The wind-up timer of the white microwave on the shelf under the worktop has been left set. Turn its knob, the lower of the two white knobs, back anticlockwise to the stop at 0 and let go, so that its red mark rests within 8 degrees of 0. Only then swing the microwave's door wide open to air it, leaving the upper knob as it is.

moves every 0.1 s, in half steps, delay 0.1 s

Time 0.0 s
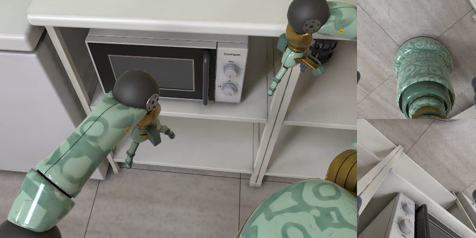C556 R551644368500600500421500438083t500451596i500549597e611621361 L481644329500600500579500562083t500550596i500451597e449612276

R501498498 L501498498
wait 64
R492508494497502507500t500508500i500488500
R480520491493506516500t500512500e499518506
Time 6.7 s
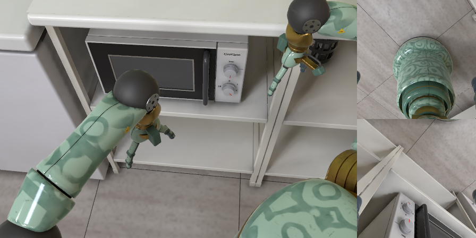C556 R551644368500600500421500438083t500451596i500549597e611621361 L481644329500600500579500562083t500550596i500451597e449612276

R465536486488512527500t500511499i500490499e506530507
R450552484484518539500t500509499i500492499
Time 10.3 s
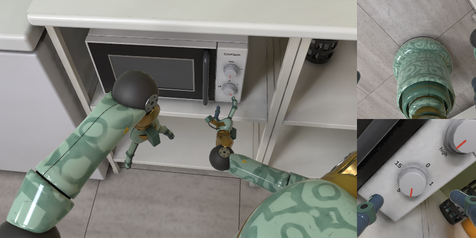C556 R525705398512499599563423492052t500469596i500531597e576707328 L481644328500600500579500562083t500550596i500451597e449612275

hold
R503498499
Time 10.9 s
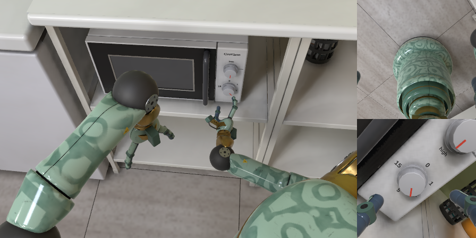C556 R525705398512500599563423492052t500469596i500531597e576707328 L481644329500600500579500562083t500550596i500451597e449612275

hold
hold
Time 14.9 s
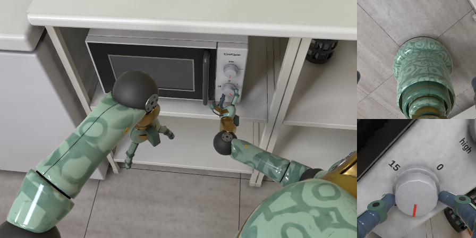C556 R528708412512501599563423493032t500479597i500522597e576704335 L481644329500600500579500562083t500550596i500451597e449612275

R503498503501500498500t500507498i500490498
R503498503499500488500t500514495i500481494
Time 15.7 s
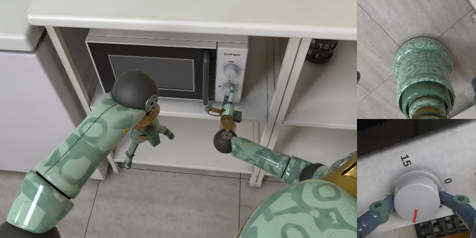C556 R528708412513500599516401498029t500480596i500521596e577703338 L481644328500600500579500562083t500550596i500451597e449612275

R501498503488500400500
R501498503488500400500
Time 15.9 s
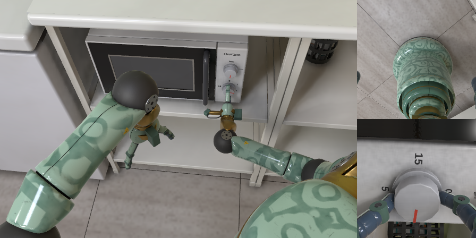C556 R528708412512500599480402502029t500480596i500521596e579702340 L481644328500600500579500562083t500550596i500451597e449612275

R501498503486500401500
R503498503488500402500
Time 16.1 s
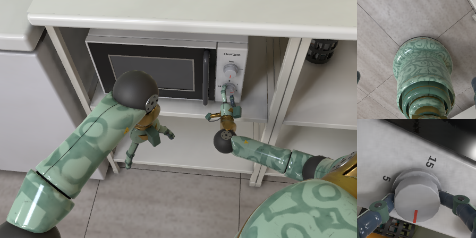C556 R528708412512500599447416506029t500480596i500521596e579701341 L481644328500600500579500562083t500550596i500451597e449612276

R503500503488500400500e505484527
R503500503488500402500
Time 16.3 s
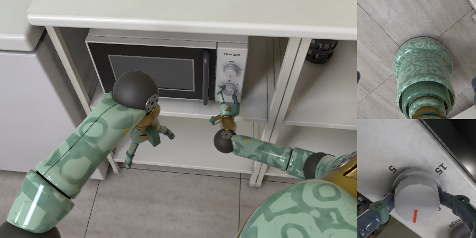C556 R528708412512500599420440509029t500480596i500521596e580700343 L481644328500600500579500562083t500550596i500451597e449612276

R503500503489500405500
R501500503490502416500
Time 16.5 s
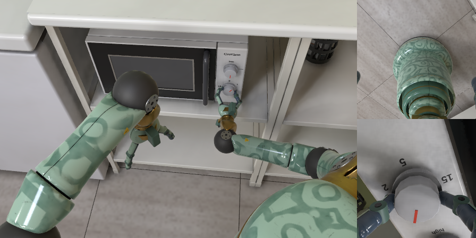C556 R528708412511500599402482511029t500480596i500521596e581697347 L481644328500600500579500562083t500550596i500451597e449612276

R503500503492502430500
R503500503494500451500
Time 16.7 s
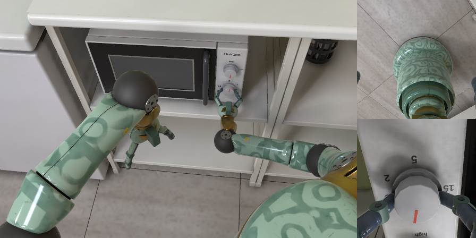C556 R528708412512500599401511512029t500480596i500520596e581696348 L481644328500600500579500562083t500550596i500451597e449612276

R503500503495500467500
R503500503497502483500
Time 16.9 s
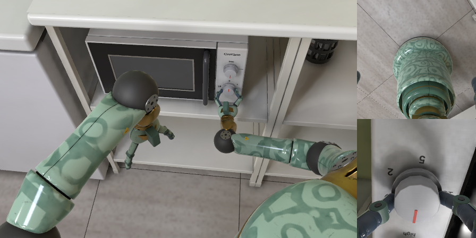C556 R528708412511500599403524511029t500480596i500521596e582696348 L481644328500600500579500562083t500550596i500451597e449612276

hold
hold
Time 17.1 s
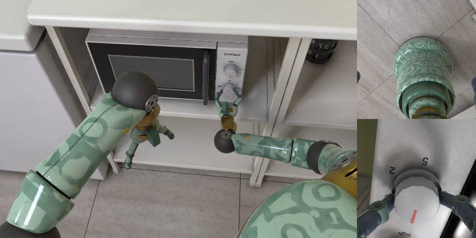C556 R528708412512501599405530511030t500480596i500521596e582696349 L481644328500600500579500562083t500550596i500451597e449612276

hold
hold
hold
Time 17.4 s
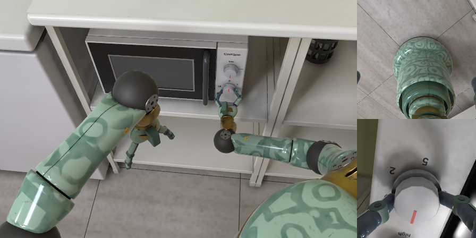C556 R528708412512501599405530511030t500480596i500521596e582696349 L481644328500600500579500562083t500550596i500451597e449612276

hold
hold
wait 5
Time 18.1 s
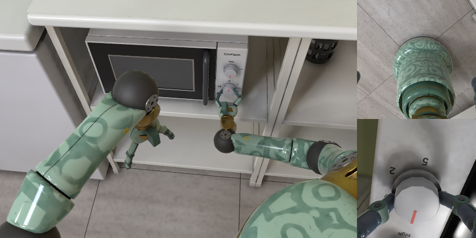C556 R528708412512501599405530511030t500480596i500521596e582696349 L481644328500600500579500562083t500550596i500451597e449612276

hold
hold
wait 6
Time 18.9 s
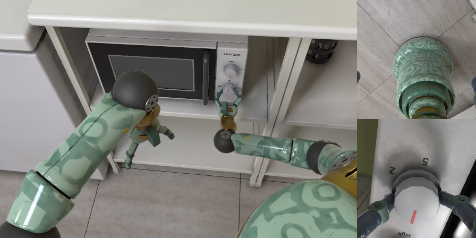C556 R528708412512501599405530511030t500480596i500521596e582696349 L481644328500600500579500562083t500550596i500451597e449612276

hold
hold
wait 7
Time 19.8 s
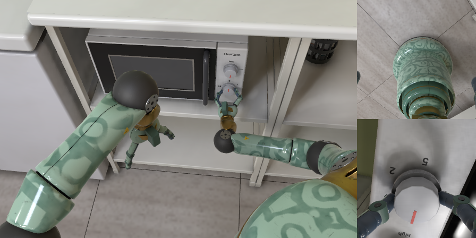C556 R528708412512501599405530511030t500480596i500521596e582696349 L481644328500600500579500562083t500550596i500451597e449612276

hold
hold
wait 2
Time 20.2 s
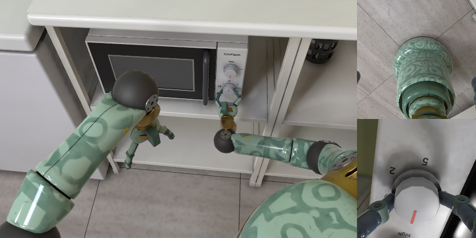C556 R528708412512501599405530511030t500480596i500521596e582696349 L481644328500600500579500562083t500550596i500451597e449612276

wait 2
R504498502t500509498i500486496
R502498501t500501500i500499500
R502498496t500498500i500502500
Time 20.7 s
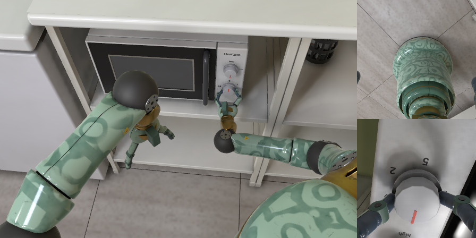C556 R528708412512501599405530511030t500480596i500521596e582696349 L481644328500600500579500562083t500550596i500451597e449612276

R502498492t500496500i500504500
R499498482501500498500
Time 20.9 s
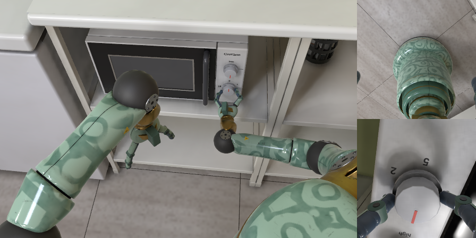C556 R528708412512501599405530511034t500478596i500523596e582696349 L481644329500600500579500562083t500550596i500451597e449612276

R495498472502498501500i500501500
R480500462500494509500
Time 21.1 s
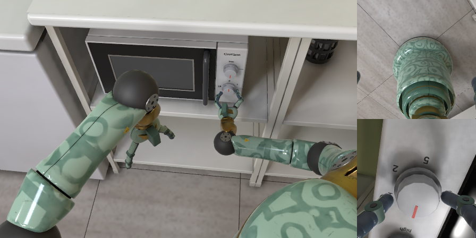C556 R528708410512500599406531511037t500476596i500525596e582696348 L481644329500600500579500562083t500550596i500451597e449612276

R462504458498486519500t500499500
R445504471497480531500i500501500
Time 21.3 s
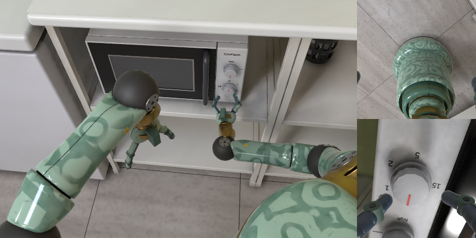C556 R525709406509501600404526508038t500476596i500525596e582697347 L481644329500600500579500562083t500550596i500451597e449612275

R439504485494476537500
R450504495495480531500e479498503
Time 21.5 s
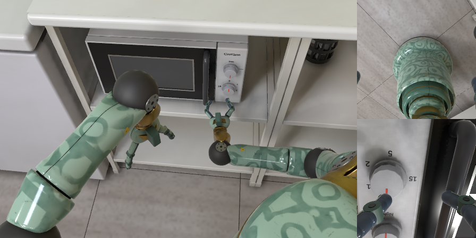C556 R517709403498504600401511497039t500475596i500525596e579699345 L481644328500600500579500562083t500550596i500451597e449612275

R469502497497486521500
R484500497
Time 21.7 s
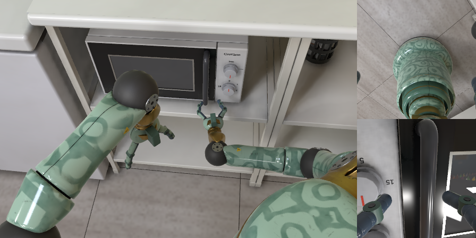C556 R513710403492505600400502492039t500475596i500525596e577698345 L481644329500600500579500562083t500550596i500451597e449612275

Ri500500501
hold
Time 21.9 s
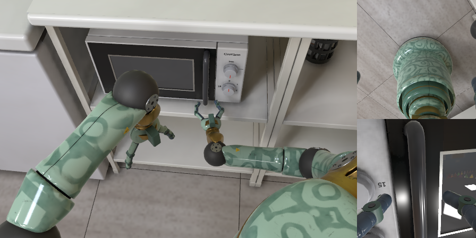C556 R512710403491505599400501491039t500475596i500525596e577699345 L481644328500600500579500562083t500550596i500451597e449612275

hold
hold
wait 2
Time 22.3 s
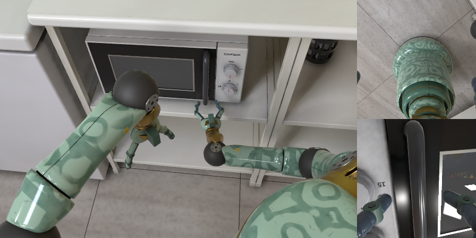C556 R512710403491505599400501491039t500475596i500525597e577699345 L481644328500600500579500562083t500550596i500451597e449612275

hold
hold
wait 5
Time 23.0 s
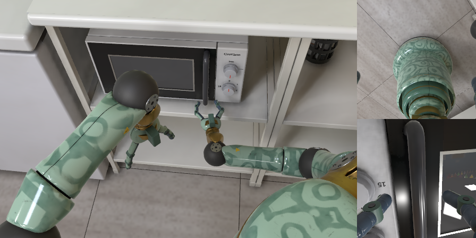C556 R512710403491505599400501491039t500475596i500525597e577699345 L481644328500600500579500562083t500550596i500451597e449612275

hold
hold
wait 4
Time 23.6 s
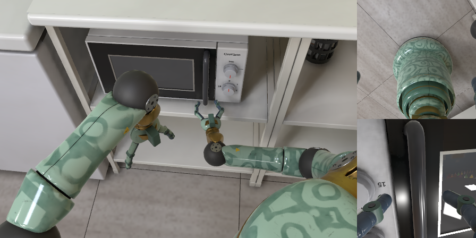C556 R512710403491505599400501491039t500475596i500525597e577699345 L481644328500600500579500562083t500550596i500451597e449612275

hold
hold
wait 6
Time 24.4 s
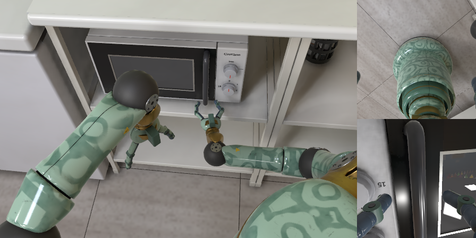C556 R512710403491505599400501491039t500475596i500525597e577699345 L481644328500600500579500562083t500550596i500451597e449612275

hold
hold
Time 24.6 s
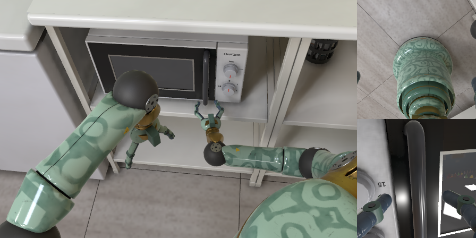C556 R512710403491505599400501491039t500475596i500525597e577699345 L481644328500600500579500562083t500550596i500451597e449612275

hold
hold
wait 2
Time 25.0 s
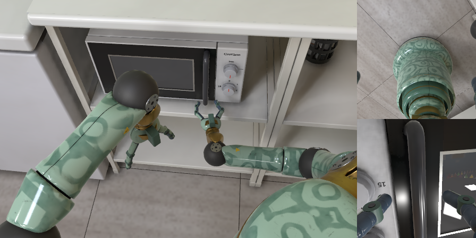C556 R512710403491505599400501491039t500475596i500525597e577699345 L481644328500600500579500562083t500550596i500451597e449612275

hold
hold
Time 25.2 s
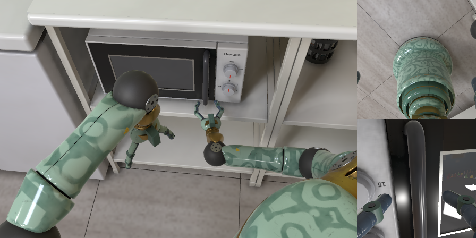C556 R512710403491505599400501491039t500475596i500525597e577699345 L481644328500600500579500562083t500550596i500451597e449612275

R500500513499498502500t500507501i500493500
R498500528t500512501i500488500
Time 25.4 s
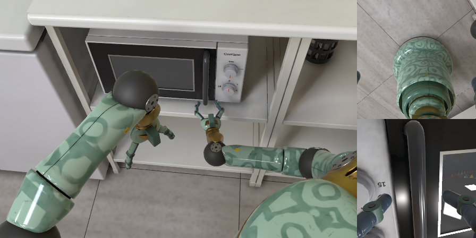C556 R512710404491505599400501491037t500476596i500524597e577698346 L481644328500600500579500562083t500550596i500451597e449612275

R496498538t500512500i500488500
R494500541499500502500i500490499
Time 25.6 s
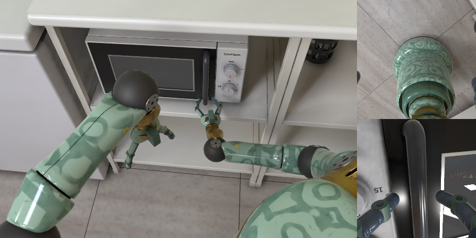C556 R512710408490505599400501490020t500485597i500516597e575697347 L481644329500600500579500562083t500550596i500451597e449612275

R497500536t500513495i500482493
R498498523t500504500i500495500
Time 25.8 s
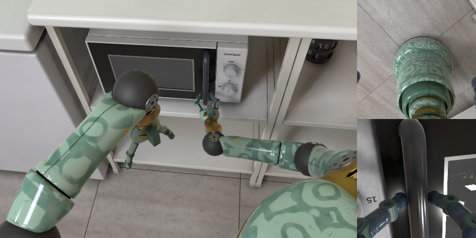C556 R511710412490505599400500490013t500488596i500512597e574697348 L481644329500600500579500562083t500550596i500451597e449612275

R499498511t500513494i500481490
R501498503t500522485i500470475
